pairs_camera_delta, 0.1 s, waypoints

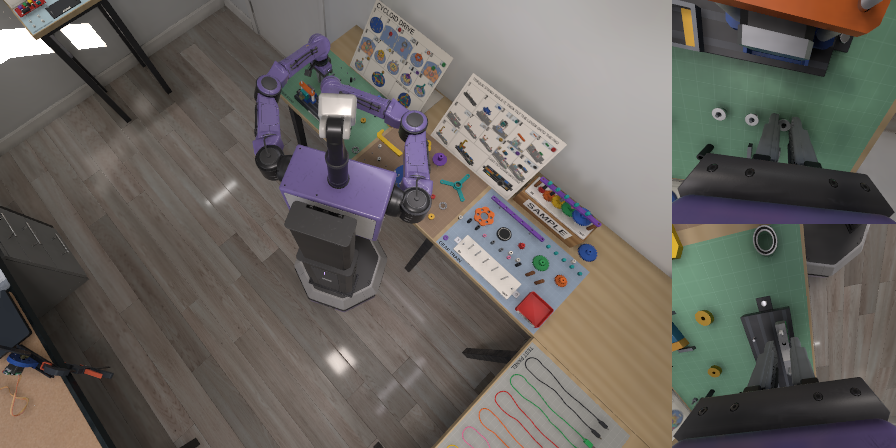R -9 -433 1512, 4 31 95, -74 65 -18, 21. L -61 -660 1645, 3 31 95, -68 -69 25, 17. Base. Camera 1374, -4 -31 -95

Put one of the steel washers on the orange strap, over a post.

R: position x=+0 y=-1 z=-1 rotation rx=-0.1 ry=+0.2 rz=+0.5 | L: position x=+0 y=+0 z=+1 rotation rx=-0.2 ry=+0.2 rz=+0.7 grip=-8 | base forward=+0 left=+0 turn_left=+0.1
